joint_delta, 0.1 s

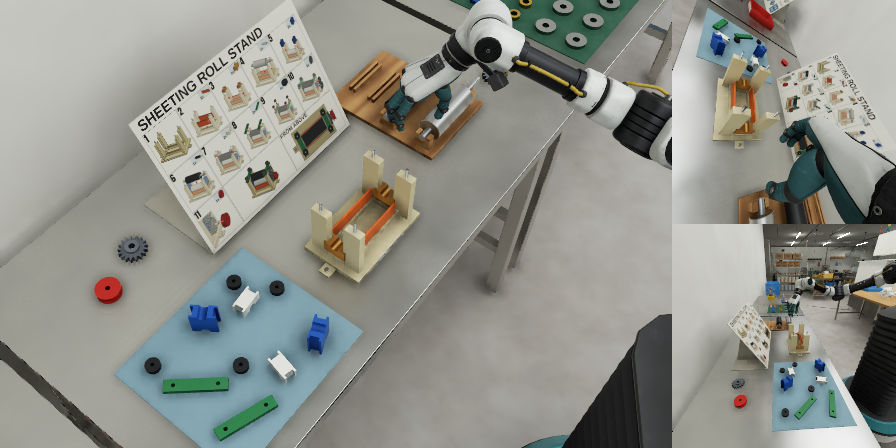R joints 28 58 81 71 -76 -33, 504 -546 162, 4 -6 -100, 91 41 2, 63, tips 15 8 124, 23 85 125, 6 87 125, -10 40 66, -21 39 60. Torso joints 344. Base. Camera 524 454 1233, 8 -57 -82, -99 -13 0

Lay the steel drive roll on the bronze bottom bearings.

R444537508489569596501t500499500m500499500r500500500l500500500 B500500500
